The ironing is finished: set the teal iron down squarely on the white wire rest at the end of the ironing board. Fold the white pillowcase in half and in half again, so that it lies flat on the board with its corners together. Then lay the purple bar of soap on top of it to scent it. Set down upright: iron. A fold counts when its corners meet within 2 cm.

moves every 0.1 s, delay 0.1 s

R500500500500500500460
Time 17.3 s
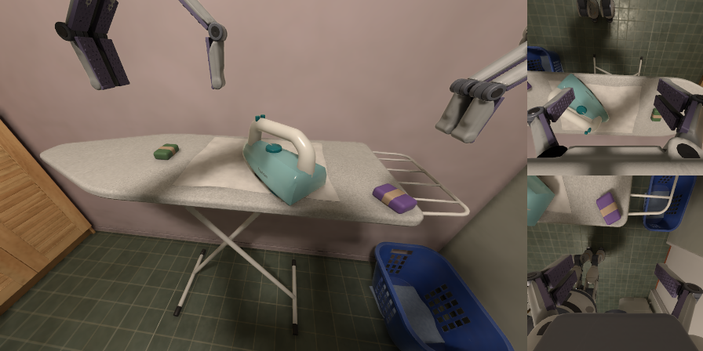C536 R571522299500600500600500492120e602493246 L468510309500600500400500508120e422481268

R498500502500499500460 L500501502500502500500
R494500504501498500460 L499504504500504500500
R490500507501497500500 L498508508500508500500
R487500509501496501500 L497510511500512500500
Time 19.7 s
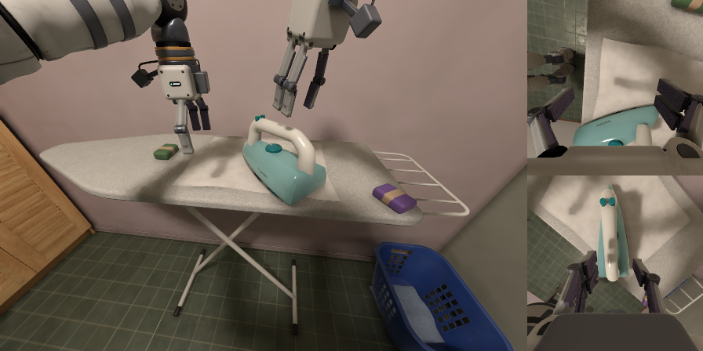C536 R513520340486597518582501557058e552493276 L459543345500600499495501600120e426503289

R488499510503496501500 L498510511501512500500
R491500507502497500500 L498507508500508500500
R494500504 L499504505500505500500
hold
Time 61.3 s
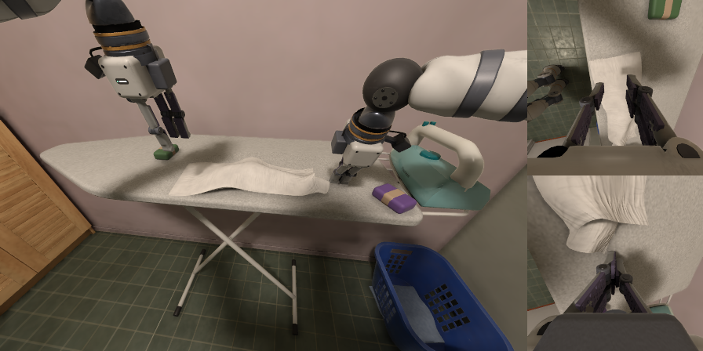C536 R545565339505594535514465593000e591508272 L450537336503598521515479597036e405500277

R500503505
R500503511
R500503516
R501503518
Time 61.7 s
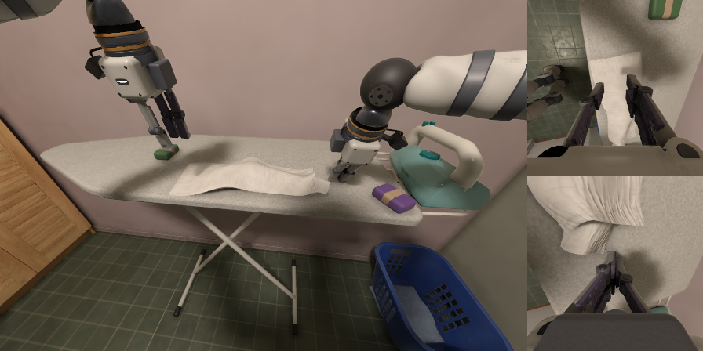C536 R545565341504594534514466593000e590508273 L450537336503598521515479597036e405500277

R501503518
R501503519
R500503519e490507509
R500503519e490508509
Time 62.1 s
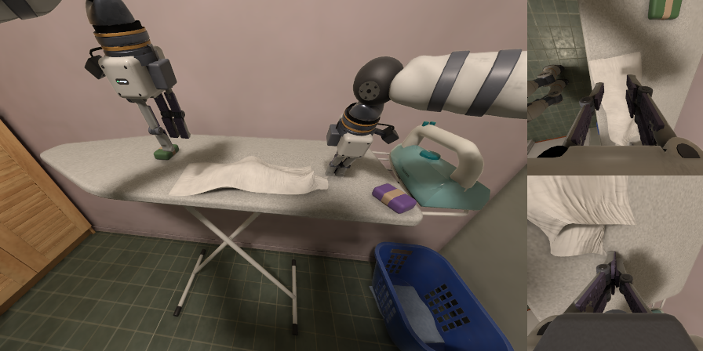C536 R546565348504594534514466593000e586509276 L450537336503598521515479597036e405500277

R500503518
R501503518
R501503517501500499500
R501503514
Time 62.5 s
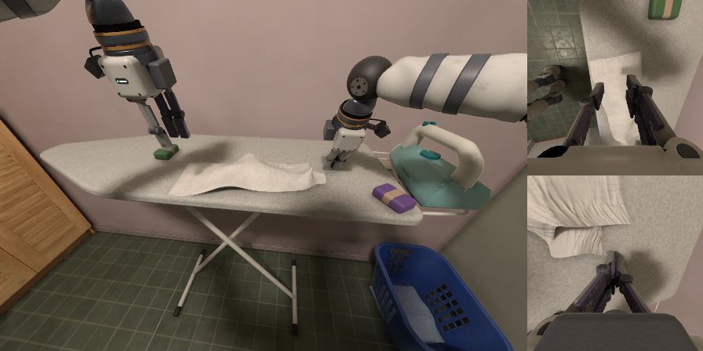C536 R546565355504594534514466593000e582512280 L450537336503598521515479597036e405500277

R500503509
hold
hold
hold
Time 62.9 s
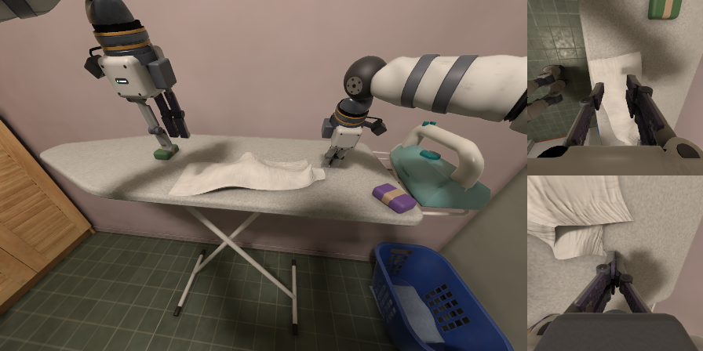C536 R545565358505594534514466593000e579512281 L450537336503598521515479597036e405500277

hold
R500498501 L500505500498500500464
R500492501 L499510499497499500500
R499485499 L499516499495499501500
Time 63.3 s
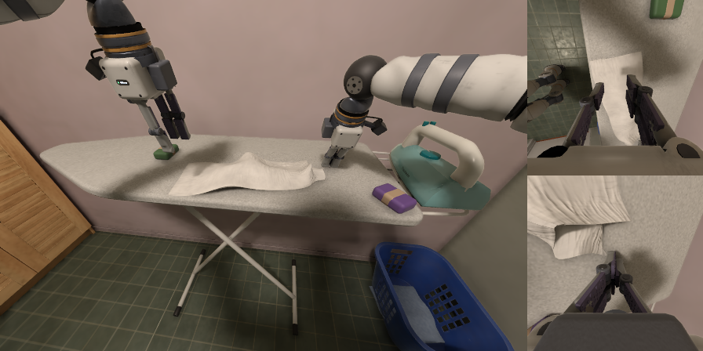C536 R546564358505594534514466593000e579512281 L450538336503598519515481597036e405500277

R497480494501500500500 L498521498494500501500
R495479491 L497528497492500501500
R493480489501500500500 L497531497491500501500
R492483487501500500500e504492494 L497529497492500501500e501513509
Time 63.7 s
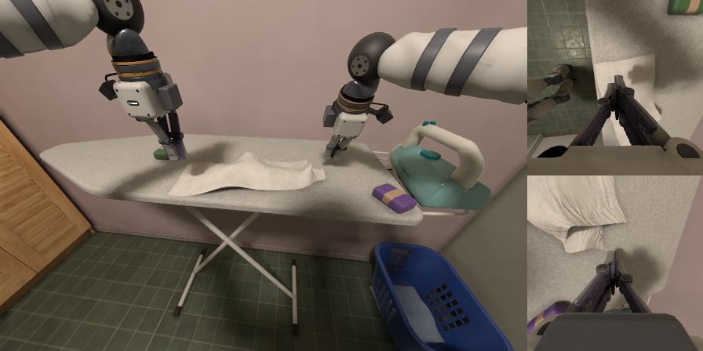C536 R544556355505593535514464592000e579508279 L449547335501600510515490598000e405503279

R492486486502500500500 L498524497493500501500e501512508
R493491488 L499517498495500501500
R495493492 L499511499497500500500
R498497496 L499506500
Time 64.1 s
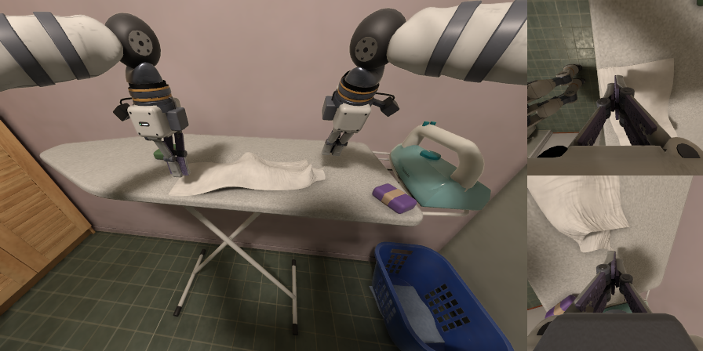C536 R541551350505593538514462591000e581505276 L449557334500600500515500599000e406508283

hold
L500500500
R500501500500500499500
hold
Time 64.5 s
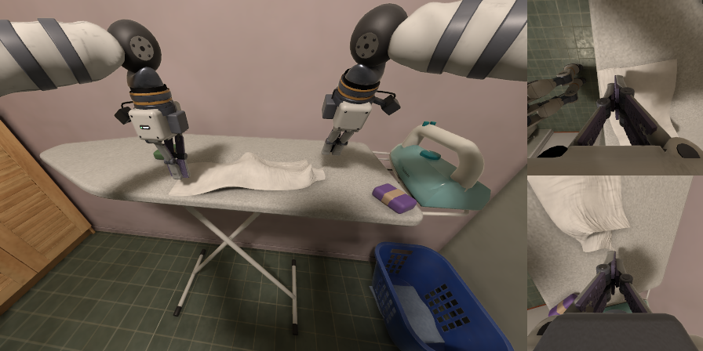C536 R541550349505593537514462592000e580504276 L448558334500600500515500599000e405508283

R499500500500500500500
R500500500
R500501500500500500540
R500505500500500500540 L500503500
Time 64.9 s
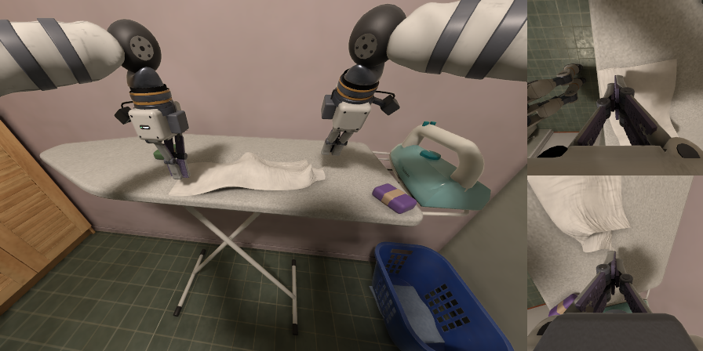C536 R540550349505593537514462592000e580504276 L448558334500600500515500599000e405508283

R500509500500500500540 L500506500
R500511501500501500540 L500508500
R500512501500501500540 L500508500
R500512500500500500540 L500508500
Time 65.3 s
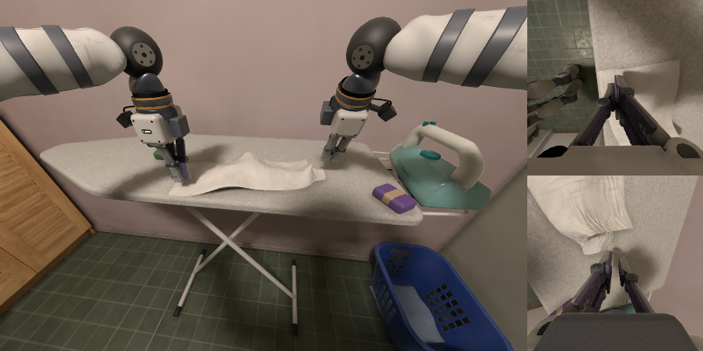C536 R540554349506593537514462591022e581505276 L448560334500600500515500599000e405509283

R500512500500500501535 L500509500
R500512500 L500509500
R500512500499500500500 L500508500
R500511500 L501506500
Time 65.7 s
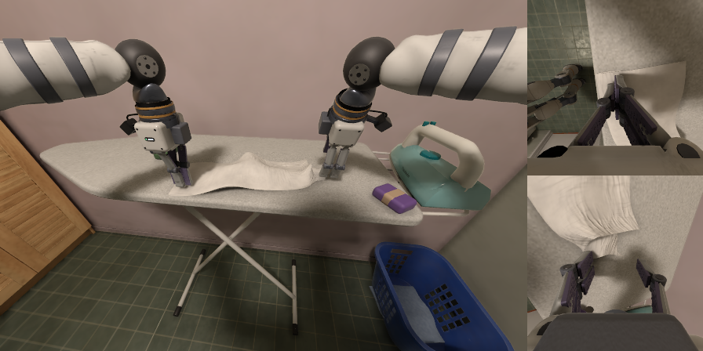C536 R540559349505593537515462592070e582507277 L448564334500600500515500599000e404510283

R500510500 L500506500
R500506499e502504501 L500504500
Re502504501
L500502500499500501500
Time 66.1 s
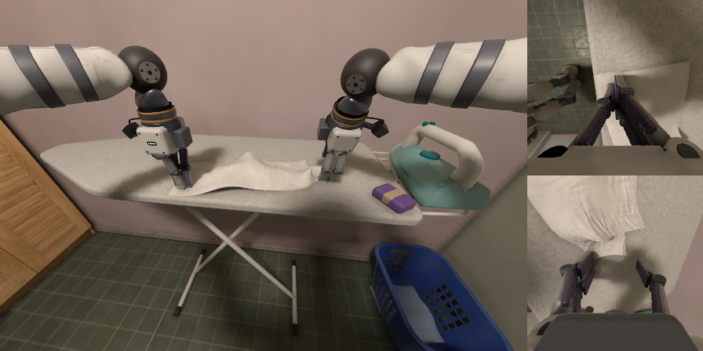C536 R540562349505593537514463592070e582508278 L449565334500600500515500599000e404511283

hold
hold
R503502496
R506502490
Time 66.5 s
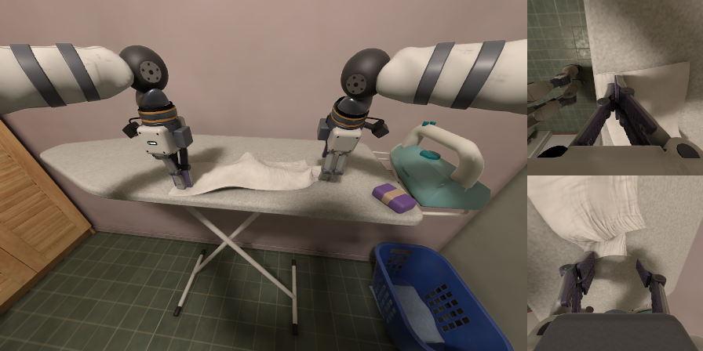C536 R540562349505593536514463592070e582508278 L449565334500600500515500599000e405511284

R508502486
R508501484
R509501483
R508501484
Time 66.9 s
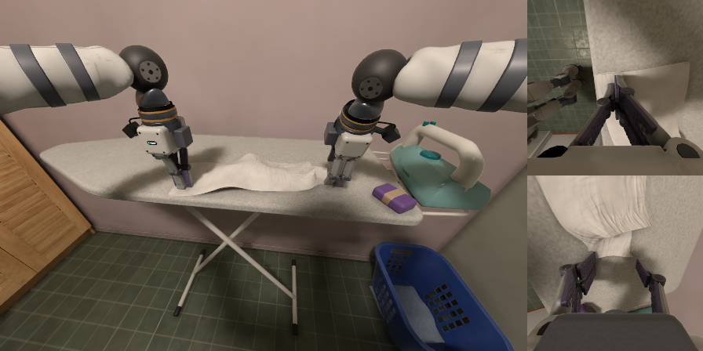C536 R543562343505593537514463592069e587507274 L449565334500600500515500599000e405511283

R507501485
R506501487
R505501492
hold
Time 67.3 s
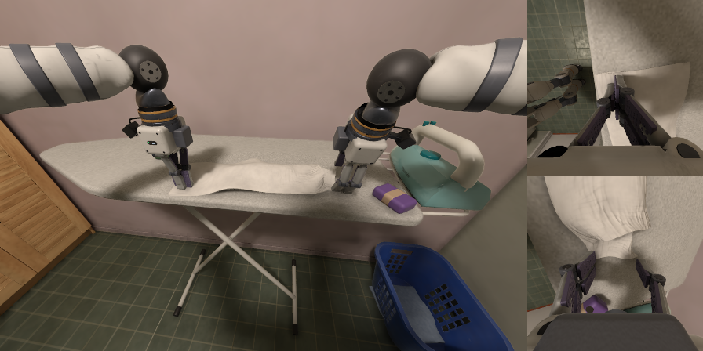C536 R545562337505593537515463592069e592506270 L449565334500600500515500599000e405511283

R501501500
hold
hold
hold
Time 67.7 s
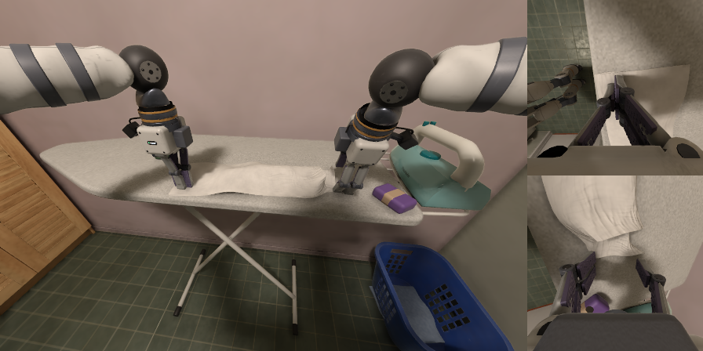C536 R546562337505593537515463592069e592506270 L449565334500600500515500599000e405511283

R502493500e502501499
R504485500500500500500
R505475500500502502500
R504472499498504503500
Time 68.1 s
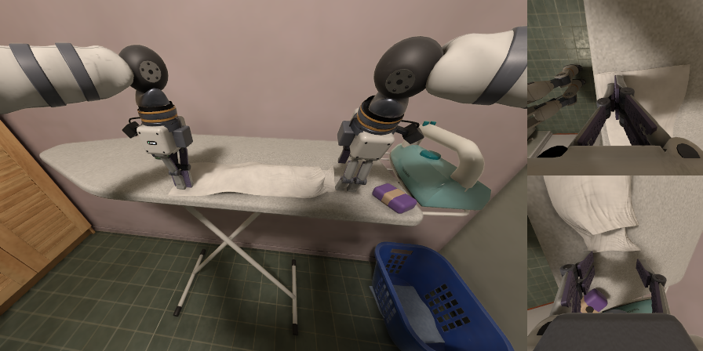C536 R547558337505593537515463592070e593506269 L449565334500600500515500599000e405511283

R502479499496508507500
R499492500495512509500
R498500500494514510500
R498501500493515511500
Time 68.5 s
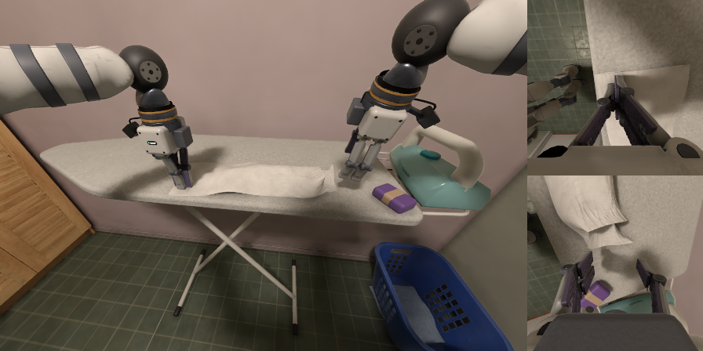C536 R547551336500595531531471591070e592503268 L449565334500600500515500599000e405511283

R498501499493514511500
R498502499494514511500e502506503
R498502500494514511500
R498501500494514511500
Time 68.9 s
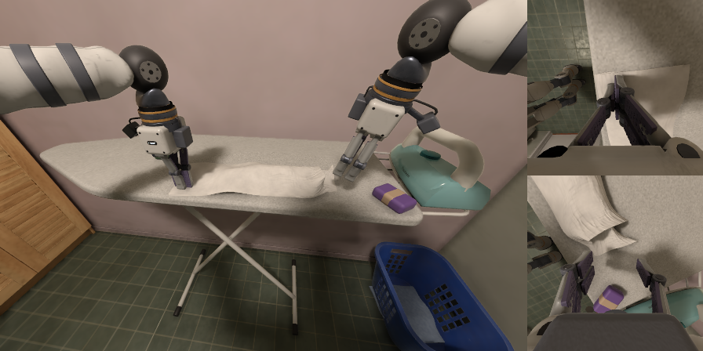C536 R546552336490597523553486584070e592505269 L449565334500600500515500599000e405511283

R497501499494514511500
R497501499494514511500
R498501500493514511500
R498501500493514511500
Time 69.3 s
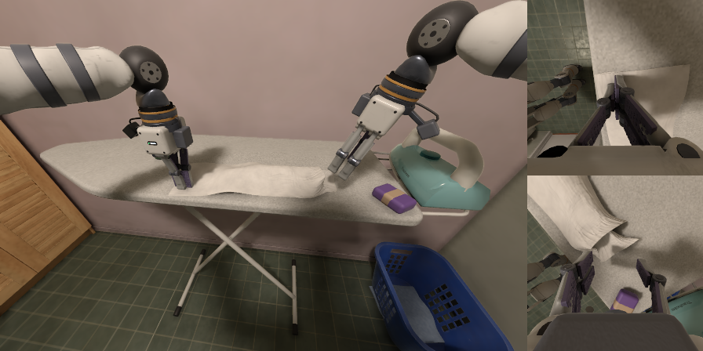C536 R545552336478596517570503572070e594507269 L449565334500600500515500599000e405511283

R498501500494514511500
R498501500494514511500e507509499
R498501500494514511500
R498501500493514511500
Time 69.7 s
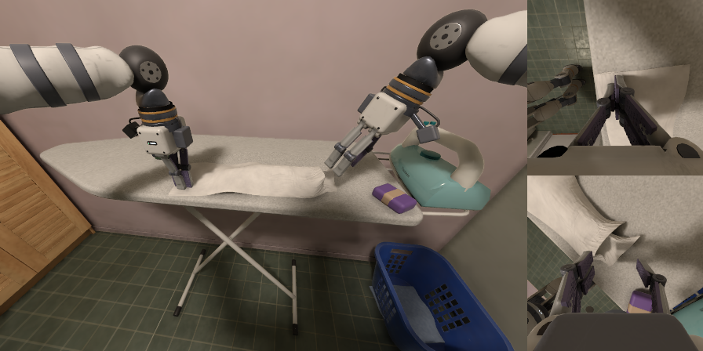C536 R545552335466593514581521555070e596509269 L449565334500600500515500599000e405511283

R498500500494514511500
R498501500494514511500
R498501500494514511500
R497501500493513511500
